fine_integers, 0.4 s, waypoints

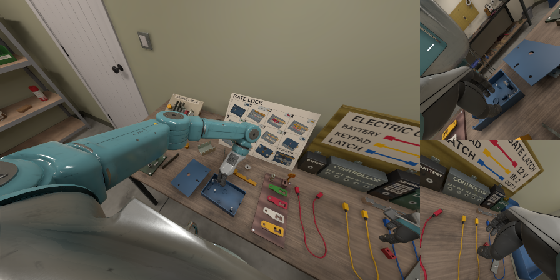R 393 -389 151, -1 0 -100, 82 -57 0, 38, tips 15 20 125, 21 74 125, 4 73 125. L 383 103 64, -8 1 -100, 99 -13 -8, 30, tips 15 -24 124, 21 -69 125, 4 -69 125. Base. Camera 104 35 620, 59 30 -75, 45 -89 0
39256,-38922,15056,27842,14530,-121,3824,1493,2005,12455,2109,7355,12523,413,7303,12493,38298,10261,6353,-23144,-20311,884,3026,1484,-2391,12443,2106,-6893,12537,420,-6940,12495,0,0,0

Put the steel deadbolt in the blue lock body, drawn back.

39261,-38927,15063,27841,14529,-120,3846,1528,1978,12392,2106,7371,12526,414,7307,12441,38175,10191,6376,-23001,-20447,968,3038,1487,-2382,12394,2104,-6913,12541,423,-6947,12491,2390,760,-669
